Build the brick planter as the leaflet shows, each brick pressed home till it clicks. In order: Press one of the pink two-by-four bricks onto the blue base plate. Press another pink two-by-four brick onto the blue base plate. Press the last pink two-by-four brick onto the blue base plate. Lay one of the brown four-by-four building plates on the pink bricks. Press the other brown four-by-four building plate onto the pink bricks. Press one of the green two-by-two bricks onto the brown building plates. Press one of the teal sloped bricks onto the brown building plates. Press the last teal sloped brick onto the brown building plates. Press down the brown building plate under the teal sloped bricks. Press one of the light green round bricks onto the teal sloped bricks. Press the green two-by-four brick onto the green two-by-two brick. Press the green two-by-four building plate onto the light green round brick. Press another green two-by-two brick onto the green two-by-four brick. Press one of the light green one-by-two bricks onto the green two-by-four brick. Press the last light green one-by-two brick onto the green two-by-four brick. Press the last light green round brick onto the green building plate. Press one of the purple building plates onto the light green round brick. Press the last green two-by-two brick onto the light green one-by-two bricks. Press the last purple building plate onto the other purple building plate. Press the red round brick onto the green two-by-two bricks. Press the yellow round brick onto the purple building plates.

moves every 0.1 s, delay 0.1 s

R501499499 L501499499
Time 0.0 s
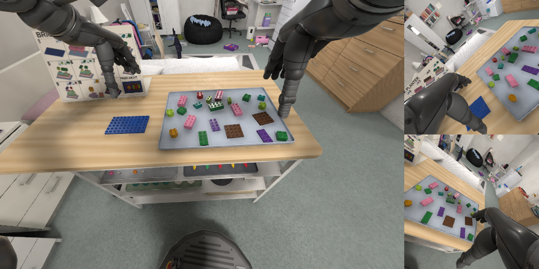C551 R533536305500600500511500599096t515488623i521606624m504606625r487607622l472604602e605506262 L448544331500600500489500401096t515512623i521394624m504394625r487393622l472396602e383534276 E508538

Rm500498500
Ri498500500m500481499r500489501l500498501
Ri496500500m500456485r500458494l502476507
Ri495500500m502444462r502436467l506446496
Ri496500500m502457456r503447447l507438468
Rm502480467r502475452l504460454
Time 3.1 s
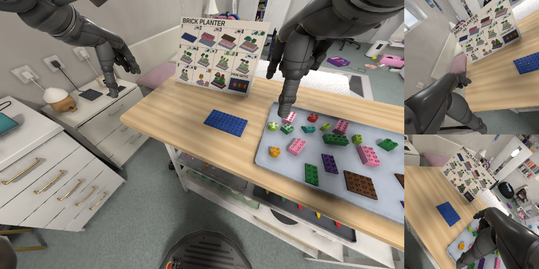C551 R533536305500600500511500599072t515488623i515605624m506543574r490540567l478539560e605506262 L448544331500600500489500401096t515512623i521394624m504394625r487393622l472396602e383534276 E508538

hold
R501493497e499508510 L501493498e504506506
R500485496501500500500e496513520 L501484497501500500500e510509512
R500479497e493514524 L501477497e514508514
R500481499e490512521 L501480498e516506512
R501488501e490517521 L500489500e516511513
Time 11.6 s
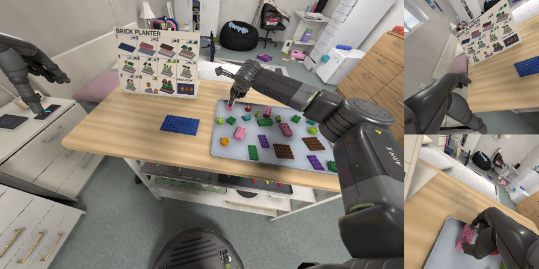C550 R538602390490599503529500596022t515520624i515571625m506543572r490540564l479539558e593555309 L416546315501600500522500402096t515512623i521394624m504394625r487393622l472396602e377550251 E489540

Rt500512498i501489498m500500497r500500497l501500497
Rm500500497
Rm500500497r500500497
R501501499500501499500m500500497r500501497l500500498
hold
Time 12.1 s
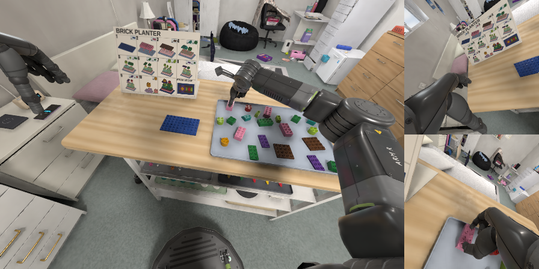C551 R538602390490599503529500596022t515520624i515570625m506543567r490540560l479539554e593555309 L416546315501600500522500402096t515512623i521394624m504394625r487393622l472396602e377550251 E489540

R501500499m500500497r500501497l500501498
R501499499
R501497499
R501495499m500501499r500501499l500501499
R500491499t500508499i501493499m500501499
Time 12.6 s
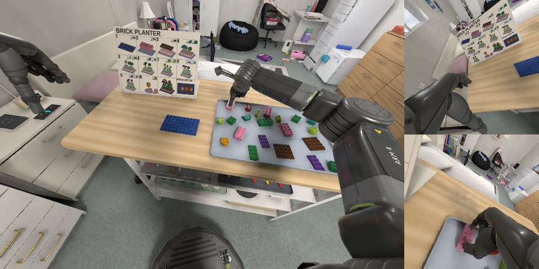C551 R538602390491600503530500595022t515520624i515570625m506543564r490541557l479540552e593555309 L416546315501600500522500402096t515512623i521394624m504394625r487393622l472396602e377550251 E489540

R500487499t500504499i501496499r499502499
R500484499m500500501r499501500l500501501
R500484499m500500502r500501501l500500501
R500487499r500500502
hold
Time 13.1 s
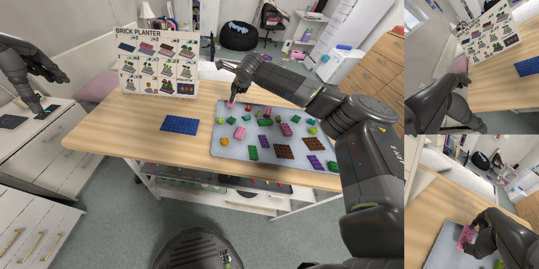C551 R538596390490599503530500595022t515520624i515570625m506544565r490542557l478541552e593553309 L416546315501600500522500402096t515512623i521394624m504394625r487393622l472396602e377550251 E489540

hold
hold
R498495497500503500500
R494491494501506500500
R487489489501511500500
R481491485500515500500e484493507
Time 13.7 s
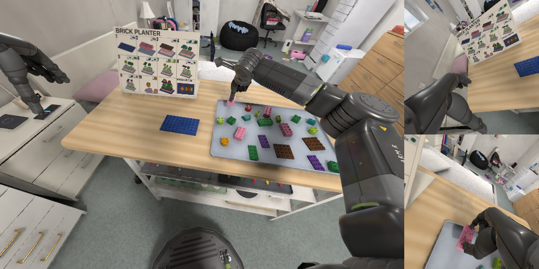C551 R537594389491599504533500594022t515520624i515570625m506544565r490542558l478541552e592552309 L416546315501600500522500402096t515512623i521394624m504394625r487393622l472396602e377550251 E489540

R476493481500518500500e478493510
R474494480500520500500m500500501l501500501e475495510
R473497478500521500500t501506499i501494499m501500500l501500500e470498511
R473497479501521500500t501508499i501493499m500500499r500500499e468498510
R473498478501520500500t501509499i501492498m500501498r500501498l500501499
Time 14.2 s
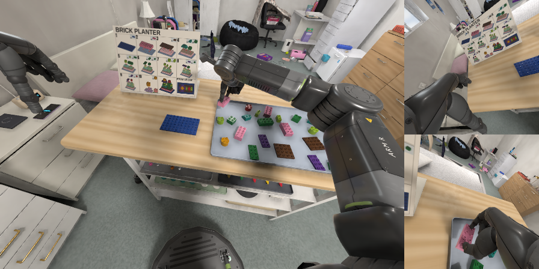C551 R526591380492599507560499580022t515520624i515570625m506544566r490542558l479541553e582549313 L416546314501600500522500402096t515512623i521394624m504394625r487393622l472396602e377549251 E489540

R474499478500520500500t501511499i501490498l500501499
R474500478499520500500t501512498i501489497m500500498l500501499e464494507
R473501479500520500500m500500499r500500499e463486505
R473500479500520500500l500500499e463482503
R473501478500521500500t500510498i501491498e461484501
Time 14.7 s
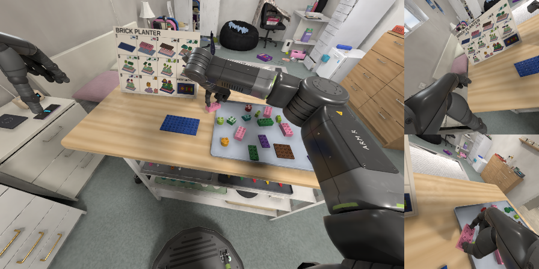C551 R513591370495599510584499555022t515520624i515570625m506545563r490543557l478542551e566547316 L416546315501600500522500402096t515512623i521394624m504394625r487393622l472396602e377550251 E489540

R474502479500521501500t501511498i502490498e462485499
R474502479501520501500t500510498i501491498e460487498
R474503479501520501500t501511498i501490498e461489496
R474504479500520500500t501509498i501491498e459492494
R475505479500521501500t501511498i501490498e460491492
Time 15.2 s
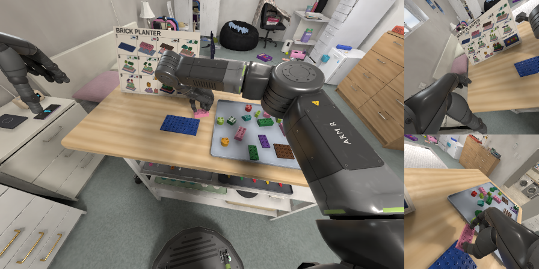C551 R500592360498599513597499522022t515520624i515570625m506545563r490543556l478542551e547539315 L416546315501600500522500402096t515512623i521394624m504394625r487393622l472396602e377550251 E489540

R476506480500520501500t501509498i501491498e462494491
R479506483500517501500t501511498i501490498e468501492
R483507486500514501500t500509498i501491498e473507494
R489508490500511501500t500508499i501492499e481507495
R494507494500508500500t500504499i501496499e486505495
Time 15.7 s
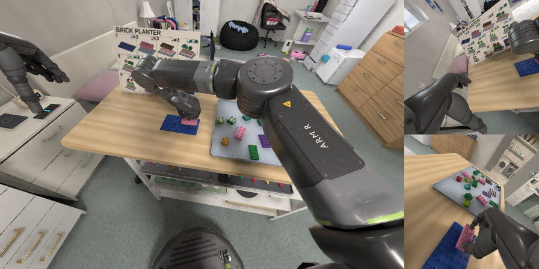C551 R489596351502599513600500491022t515521624i515571625m506545563r490543556l478542551e531538311 L416546314501600500522500402096t515512623i521394624m504394625r487393622l472396602e378549251 E489540

R498504497500504500500m500500501r500500501l501500501
Rm500499502l501499502
Rr500499502
R502499499
hold
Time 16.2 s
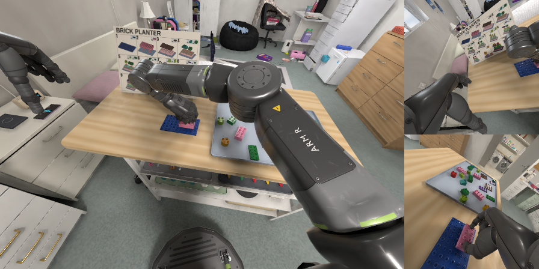C551 R487598349503599513599500483022t515520624i515571625m506544565r490543558l479541552e528539310 L416546315501600500522500402096t515512623i521394624m504394625r487393622l472396602e378549251 E489540

hold
R500500498
R500501497
R500503498
R501504499
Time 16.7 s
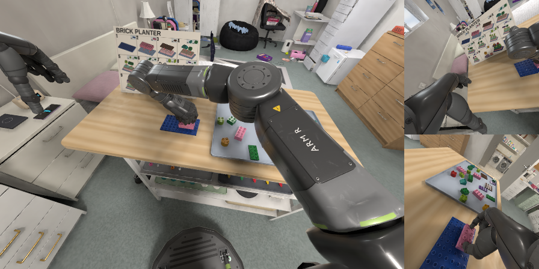C551 R487599349502599513599500484022t515520624i515571625m506544565r490542558l479541553e528539310 L416546315501600500522500402096t515512623i521394624m504394625r487393622l472396602e378549251 E489540

R501505499
R501505499
R501506499501500501500e501510502
R502509499501500502500e504514504
R502514499500500502500t501505500i501494500m500500501
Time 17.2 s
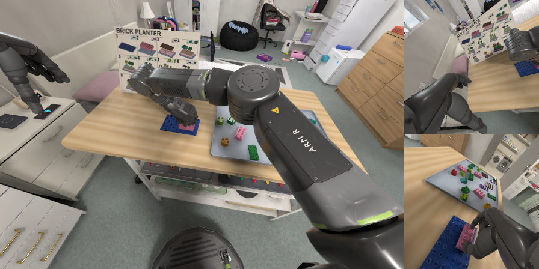C550 R487601349502599514599501484022t515520624i515571625m506544565r490542558l479541553e528541311 L416546315501600500522500402096t515512623i521394624m504394625r487393622l472396602e378550252 E489540

R502518499500500502500t501507499i501493499m500501500r500500499
R501516499499500502500t501509499i501492499m500501499r500501498l500501499
Rt501511499i501492499m500501498
R500515500t501512498i501491498l500501499
Rt501513498i501490498
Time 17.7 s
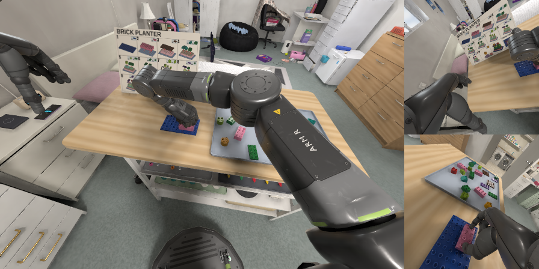C550 R487602350500599515599503483023t515519624i516569624m506545564r490543557l478542552e530544313 L416546315501600500522500402096t515512623i521394624m504394625r487393622l472396602e378550252 E489540

Rm500500499l500500499
R500511500499499500500t500511498i500491499m500499500l501500500
R499503500499500498500t500506499i500498500m500499504r500499502l501499503
R499498500499500497500t500499500i499505501m500498508r500498507l501497505e491496496
R500497500t500497501i500507501m500500506r500498505l500498505e492495497
R501494499t500495501i499507501m500500506e497494498
R502489498t500495501m500500505r500500502l500500502e499491498
